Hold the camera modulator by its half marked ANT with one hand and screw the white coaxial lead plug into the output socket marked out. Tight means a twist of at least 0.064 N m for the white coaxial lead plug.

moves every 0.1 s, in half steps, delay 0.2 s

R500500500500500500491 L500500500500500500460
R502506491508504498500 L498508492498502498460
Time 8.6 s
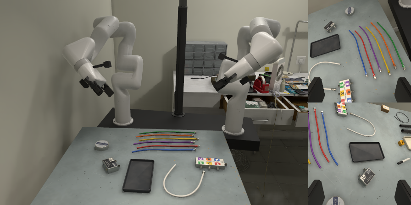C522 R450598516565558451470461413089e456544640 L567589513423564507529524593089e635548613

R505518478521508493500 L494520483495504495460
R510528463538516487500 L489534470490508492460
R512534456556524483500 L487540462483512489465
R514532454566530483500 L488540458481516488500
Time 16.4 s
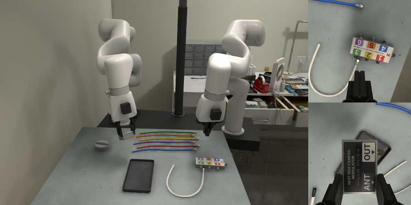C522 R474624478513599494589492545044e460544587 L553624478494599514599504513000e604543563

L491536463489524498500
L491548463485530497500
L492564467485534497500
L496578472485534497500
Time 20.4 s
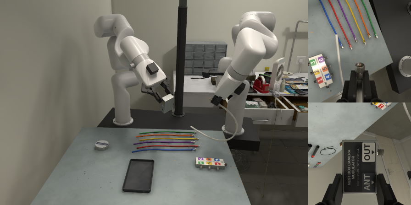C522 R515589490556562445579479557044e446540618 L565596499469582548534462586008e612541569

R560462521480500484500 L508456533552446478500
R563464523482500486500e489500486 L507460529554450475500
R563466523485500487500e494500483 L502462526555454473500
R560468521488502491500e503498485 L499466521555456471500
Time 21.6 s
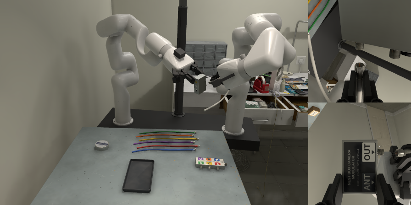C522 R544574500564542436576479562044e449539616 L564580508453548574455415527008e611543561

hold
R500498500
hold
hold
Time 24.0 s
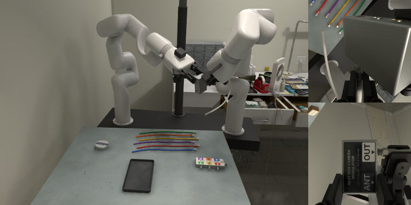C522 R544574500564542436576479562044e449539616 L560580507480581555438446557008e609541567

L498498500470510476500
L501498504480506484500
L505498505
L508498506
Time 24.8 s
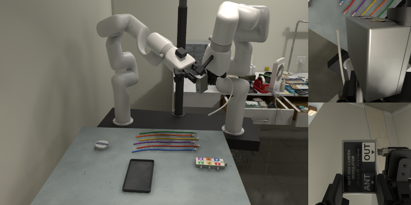C522 R546574501565541436575478563044e449539616 L561580508496593537435469570008e611540574

hold
L502498502500500500512
hold
hold
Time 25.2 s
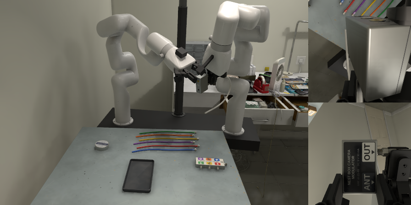C522 R545574501565541436575478562044e449539616 L561580508496593538435469569010e611540574

hold
L500504498504496507500
L500506492510490524500
L504510491519480545500
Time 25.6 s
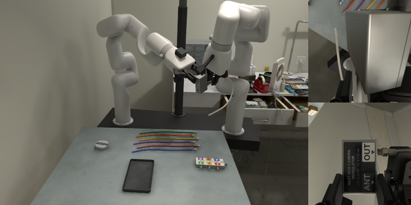C522 R545574501564541436576479562044e449539616 L561580508495592538435468569020e611540574

L507510494529468563500
L504510499535456572500
L504508499537448573500e541498538
L500506500539444571500
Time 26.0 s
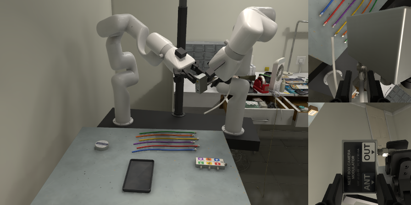C522 R545574501564541436576479562044e449539616 L561582507455575548442434548020e616539577

L497504503542440566500
L497504503547438561500
L498502502552436556500
L498502500554436549500
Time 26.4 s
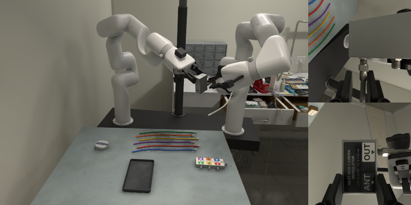C522 R545574501564541436576479562044e449539616 L561583508412531537468405505020e624540587

L498500502559434544500
L498500500558440536500
L500502498549452528500
L501500496537466518500
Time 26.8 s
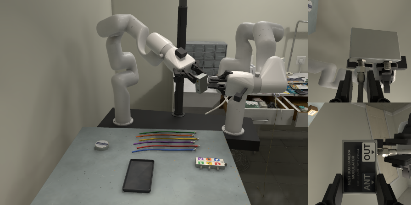C522 R545574501564541436575479562044e449539616 L560583508400496500504408461020e630544605

L500500498521484510500
hold
hold
L500500502
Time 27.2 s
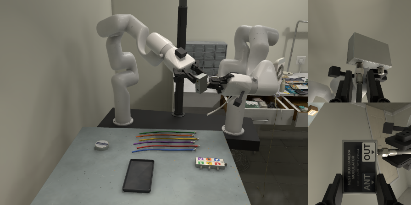C522 R545574501564541436576479562044e449539616 L560583507402489485518417447020e631547614

hold
L500500500498500498480
L502496498485502489500
L501492496469508474500
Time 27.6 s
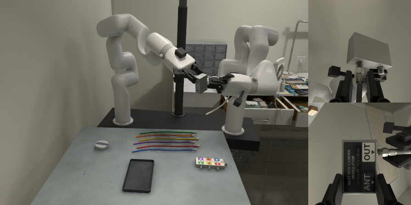C522 R545574501564541436576479562044e449539616 L560583507402489485518417448016e631548614

L500488498444516453500
L498490498424522437500
L495490503412526428500
L495494503409526426500
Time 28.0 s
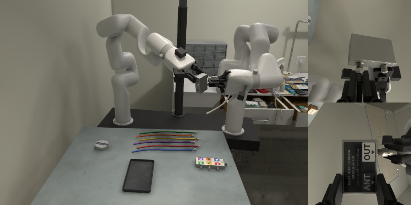C522 R545573501565540435576478562044e448539616 L560581507401513494488403480008e630547614

L493496506409528426500
L493496506411528426500
L494498508409528426500
L494498508409526426500
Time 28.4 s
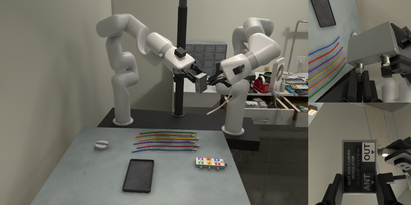C522 R545573501565541436575478562044e448539616 L560581507419557488444429543008e628550620

L494502508409526426500
L495502505412526428500
L498502502424524437500
L502502500441518450500
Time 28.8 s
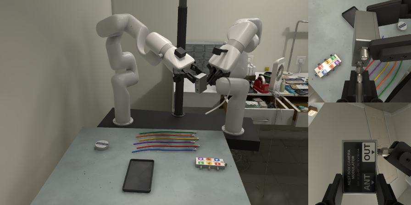C522 R545574501565542437575478563044e448539617 L559581508448574457437501578008e626558632

L503502497465512471500
hold
hold
hold
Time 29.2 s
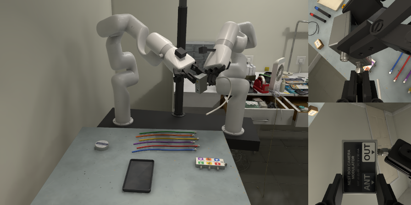C522 R545574501564541436576479562044e449539616 L559581508460570440449537577008e625564638

hold
L503500497520494516512
L505498495541488534500
L508500492564482553500
L505504495578478564500
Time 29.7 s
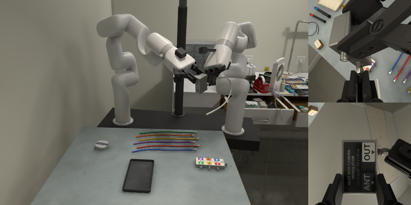C522 R545574501564541435576479562044e449539616 L559581508457572445444527579012e626561635

L505506495586476572500
L502506498589476574500e508458437
L502504500591476575500
L500504500591476575500
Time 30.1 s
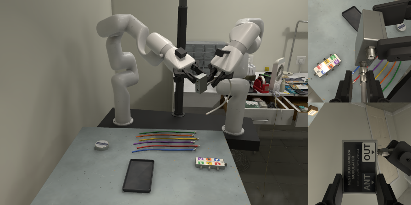C522 R545574501564541436576479562044e449539616 L560582507432569475436459565020e628552623

L500506502589476576500
L498506502589474576500
L499504504589474576500
L499502504586476572500
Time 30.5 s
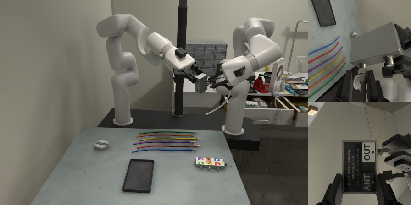C522 R545574501564541436576479562044e449539616 L560583507407535495464407511020e630547615

L500502502574480563500
L500498500554484549500
L500496500531490528500
L500498500513496511500
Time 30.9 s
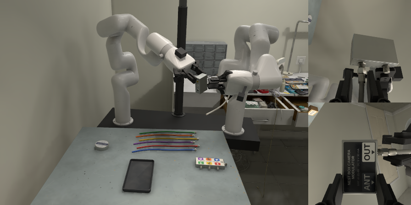C522 R545574501564541436576479562044e449539616 L560583507401496488509411455020e632547614

hold
hold
hold
L500496498485504489480
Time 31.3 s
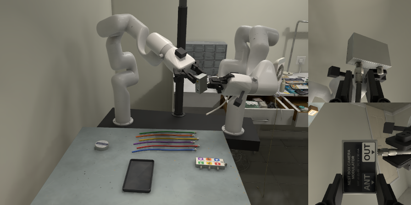C522 R545574501564541436576479562044e449539616 L560583507402489484518417447020e632548614

L499492496467508475500
L499490496444516453500
L498492498424522435500
L496492501412526428500
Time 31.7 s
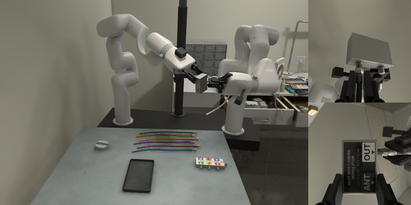C522 R545573500564541435576478562044e449539616 L560582507401498489506409460008e631547613

L495492503409526426500
L495494503409526426500
L493496506409526425500
L493498506409526426500
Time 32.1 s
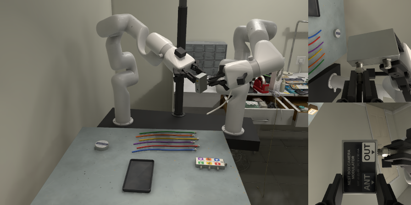C522 R545573501565541436575478562044e448539616 L560581507409542494458412520008e629549618

L494500508409528426500
L495502505409528426500
L495502505412526428500
L498500502424524437500
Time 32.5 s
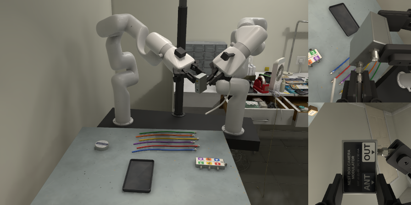C522 R544574501565542436575478562044e448539616 L559581508437572470435471570008e627555629

L502500500439518450500
L503500497465512473500
hold
L500500498498502498500
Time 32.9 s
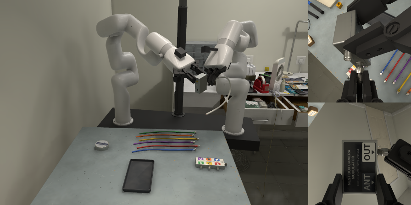C522 R545574501565542436575479562044e449539616 L559581508460570441447534578008e625564638

hold
hold
L503500497520494516512
L507500494541488534500e497468470
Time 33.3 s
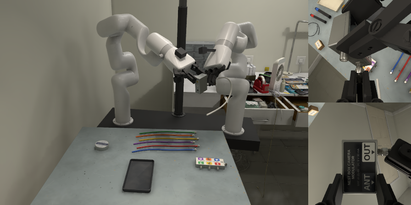C522 R545574501564541436576479562044e449539616 L559581508460570440449537577008e626564638

L508502492564482553500
L505502495579478566500
L505504495589476574500
L503506497589476574500
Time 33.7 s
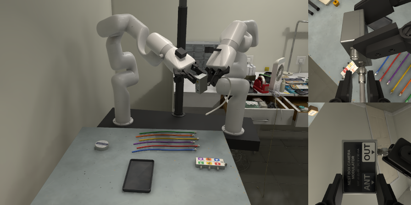C522 R545574501564541436575479562044e449539616 L560581507446574459437497577020e626556629

L502506500589476574500
L500504500591476575500
L498506502591476575500
L498506502589476576500
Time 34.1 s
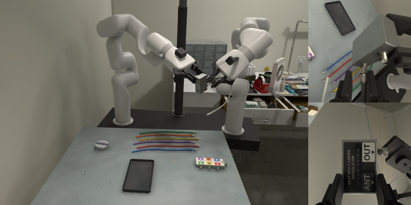C522 R545574501564541436576479562044e449539616 L561582506417555488445427541020e629549618

L499506504589474576500
L498504502587476574500
L498500502574480563500
L500498500556484549500
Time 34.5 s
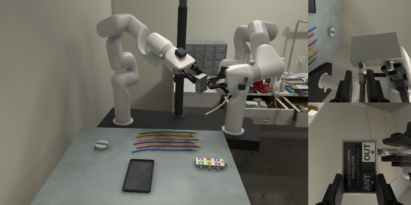C522 R545574501564541436576479562044e449539616 L560583507401508492495404472020e631547613

L500496502531490528500
L500500500513496511500
hold
hold
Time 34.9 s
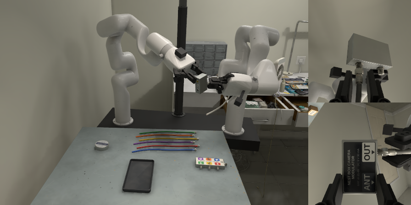C522 R545574501564541436576479562044e449539616 L560583507402489484518416448020e632548614

hold
L498496500485504489480
L498492498469508474500
L498488498444516453500
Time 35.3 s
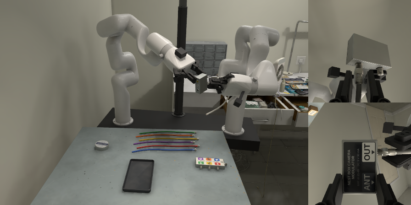C522 R545574501564541436576479562044e449539616 L560583507402490485516415450019e632548614

L498490498424522435500
L496492501411526426500
L495494503409526426500
L495496505409526426500
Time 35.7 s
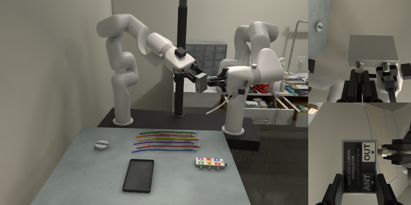C522 R545573501565540435576478562044e448539616 L560581507403525495475403496008e630547614

L493496506409526426500
L493498506409528425500
L493498506411528426500
L495502505411528426500
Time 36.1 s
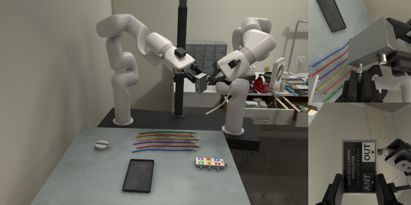C522 R544573501565541436575478562044e448539616 L559581507426564481438445556008e628551623

L495502505412526428500e485552567
L498502502422524438500e485552561
L502500500439520450500
L503500497465512473500
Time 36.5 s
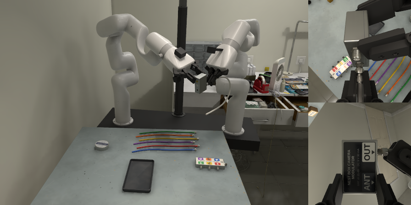C522 R544574501565542436575479562044e448539617 L558581508454573449441518579008e625561635

hold
hold
L500500500500500500500
hold
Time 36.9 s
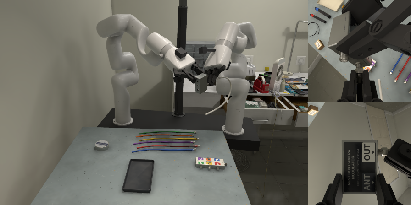C522 R545574501564541436576479562044e449539616 L559581508460570440448537577008e625564638

L502498500510498508512
L503498495528492524500
L506500492551486544500
L506506492573480559500
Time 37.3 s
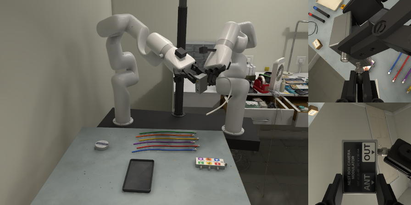C522 R545574501564541436576479562044e449539616 L559581508457571445445527579019e625562636

L505504495584476569500
L503504497588476572500
L502506500589476574500
L502506500591476575500
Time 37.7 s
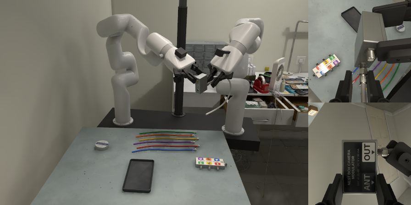C522 R545574501564541436576479562044e449539616 L560582507432569475436459565020e628553624

L500508502591476575500
L499506504589476576500
L499506504589474574500
L499504504589474576500
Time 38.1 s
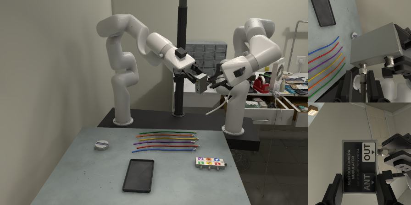C522 R545574501564541436576479562044e449539616 L560583507407535495464407511020e630548615

L498502502582476569500
L498500500566482557500
L500496500544488539500
L502498500521494520500
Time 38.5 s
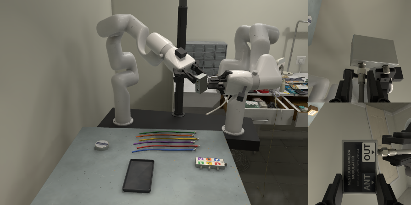C522 R545574501564541436576479562044e449539616 L560583507401495488510411455020e632548614

hold
hold
hold
L498498498485504487480
L498494498469508474500
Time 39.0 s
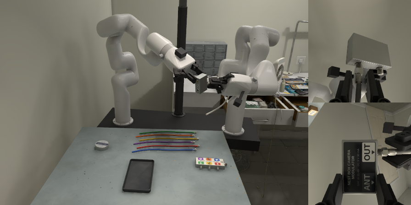C522 R545574501564541436575479562044e449539616 L560582507402488484518417448020e633548614

L497488497444516453500
L498492500424522437500
L496492501411526426500
L495494503409526425500
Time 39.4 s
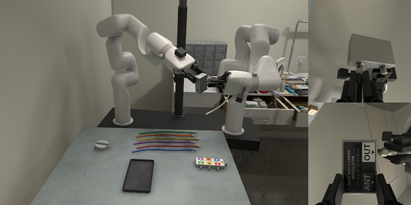C522 R545573501564540435576478562044e448539616 L560582507401507493495404472008e631547613

L495494503409526425500
L495496505409526426500
L495498505410528428500
L493500506409528426500e482534557
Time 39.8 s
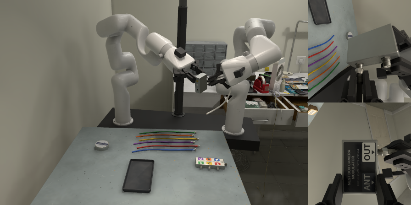C522 R545573501565541436575478562044e448539616 L559581507415552490448423536008e629550620

L495502505409528426500
L495502507412526428500
L500502502424522437500
L502500500441518450500
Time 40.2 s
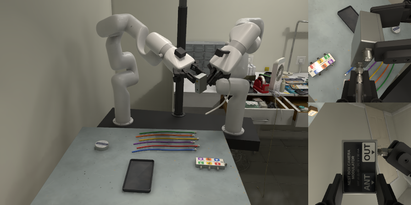C522 R544574501565542436575479562044e448539617 L559581508444574461436492576008e626558632

L503500497465512471500
hold
hold
hold
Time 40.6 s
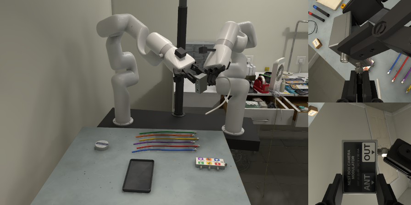C522 R545574501564541436576479562044e449539616 L559581508460570440448537577008e625564638

hold
L502498498518494516512
L505498495541488534500
L508502492564482553500
